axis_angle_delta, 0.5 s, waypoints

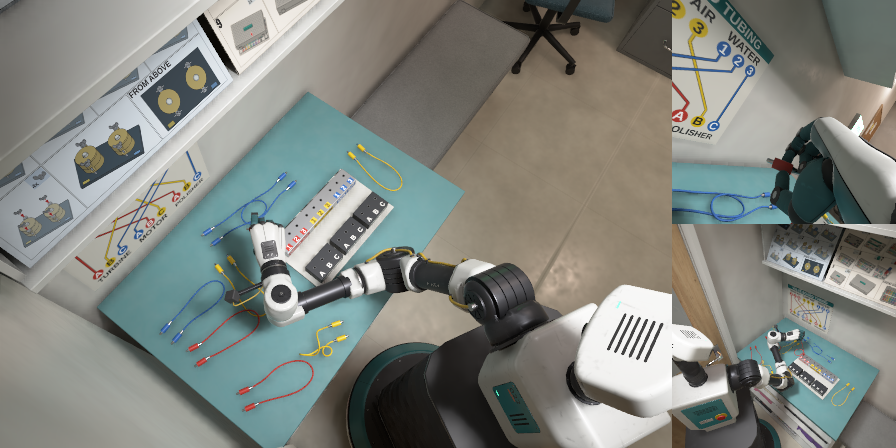R 354 -597 172, -7 -71 -70, -17 -69 71, 1, tips 18 35 106, 18 57 108, 6 45 63, -10 43 56, -22 42 51. Base. Camera 421 -103 1272, -21 -35 -91, -91 40 5

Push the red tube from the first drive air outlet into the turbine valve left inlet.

position: -4.1 6.8 0.3; rotation: 0.07 0.85 0.52 36.3; gripper: 0.0; thumb: 0.1 0.6 -0.3; index: 0.1 -0.6 -0.3; middle: 0.0 0.0 0.1; ring: 0.0 0.0 0.0; little: 0.0 0.0 0.0
base: 0.0 0.0 0.0
